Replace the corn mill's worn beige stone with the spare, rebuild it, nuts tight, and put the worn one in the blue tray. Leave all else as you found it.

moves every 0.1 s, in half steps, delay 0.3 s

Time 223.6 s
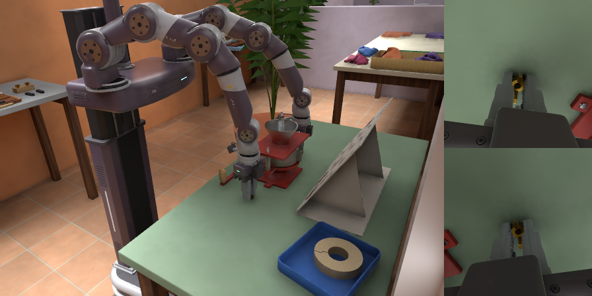C526 R507651472500600500430500429015e479530477 L563652544500600500459500409016e523538554

R509400512500450500500 L493394495500484500500
R515412516497428501500 L491394490501470503500
R519434518497416501500 L487408483501448503500
R519454518499414502500 L485428477501430503500
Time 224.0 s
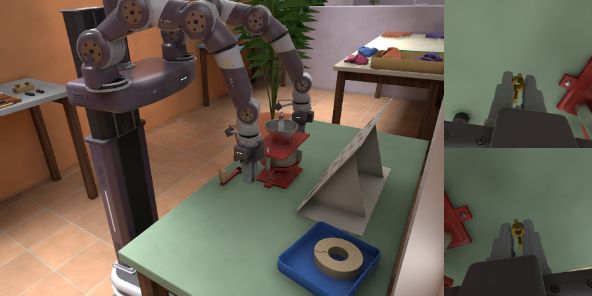C526 R508633473501600500446501416015e476513478 L563633544501600499464500407016e521521554

R518464520499412502500 L482452474499420502500
R520466520498414499500 L482470474499418502500
R518466520498414499500 L482478474499416502500
R518468520500414500500 L482480474499416502500
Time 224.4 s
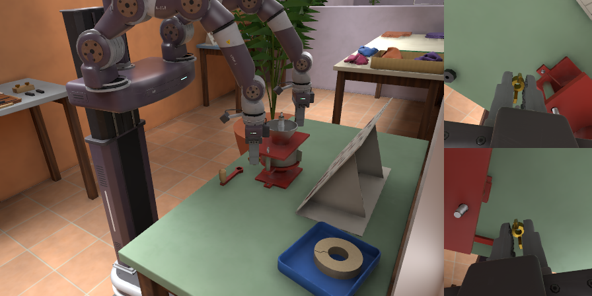C526 R513622477500600499507499400015e475506482 L560618540500600500510500401016e517508552

R518468520500414500500 L480480473499418502500
R519466518498414499500 L480480473500418500500
R517466519498414499500 L482480474500418500500
R518468520501414498500 L479482475499418502500
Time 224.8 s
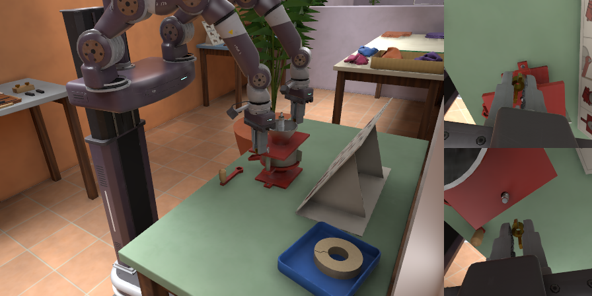C526 R518615481501600500566499425015e474502485 L557614534499600500567501425016e514504549

R518472520501414498500 L481482476498418499500
R517482519500420500500 L481486476498422499500
R512508513500442500500 L485500482499442502500
R506532507501466498500 L491516488499464502500
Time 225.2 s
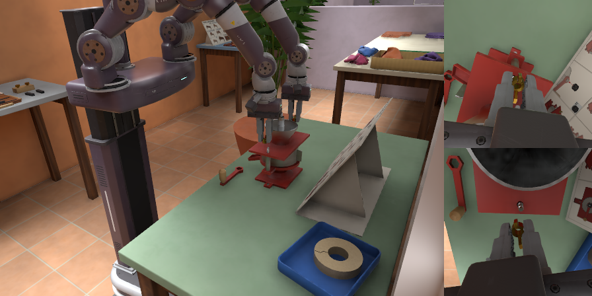C526 R522608485502600500598498480015e474499487 L553610529499600499598500478016e511500547

R501528503 L494516493500482500500
R498508499
R496498501500500500500
hold
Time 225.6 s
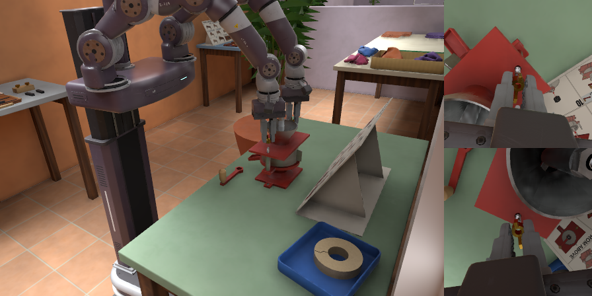C526 R524612487502600501600498510015e476503488 L551612526499600499600501509016e511502545

R498498499
L500498500
hold
L500498500
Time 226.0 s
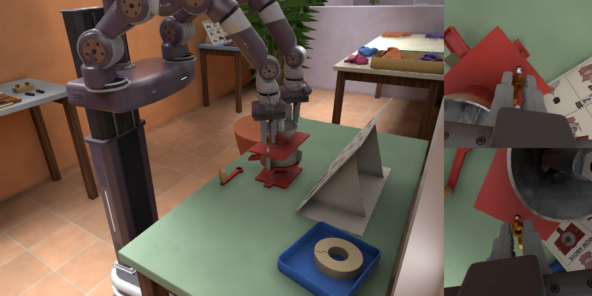C526 R524612487502600501600498510015e476504488 L551612526499600499600501509016e511501545

R496498499
hold
hold
L498498499
